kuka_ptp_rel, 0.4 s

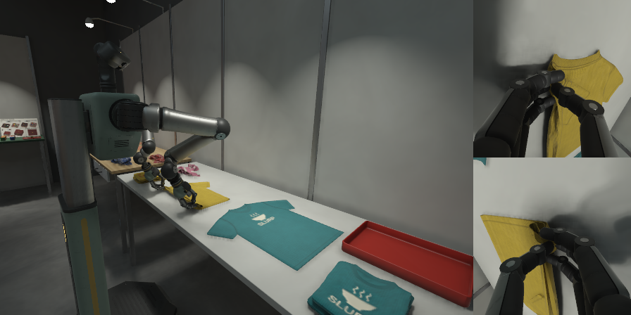R joints 84 22 -137 137 -76 -65 32, 345 -182 33, 49 -1 -87, -87 0 -49, 0, tips 0 -6 143, 23 -7 141, 0 11 148, -23 -4 144. L joints 79 33 -131 137 -70 -69 14, 347 188 31, 50 0 -86, 86 -1 50, 0, tips 0 7 144, 23 7 141, 0 -10 148, -23 0 145. Torso joints 778. Base. Camera -231 -1149 533, 66 72 -22, 74 -67 1

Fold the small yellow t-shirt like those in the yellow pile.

R: PTP_REL {A1 -1.73, A2 -1.73, A3 -0.79, A4 -0.55, A5 -3.00, A6 -1.39, A7 4.55}
L: PTP_REL {A1 -1.20, A2 -0.44, A3 -0.68, A4 -0.45, A5 0.19, A6 -1.41, A7 0.39}
L: GRIP(0.0)
SET_torso({t1 0.9})
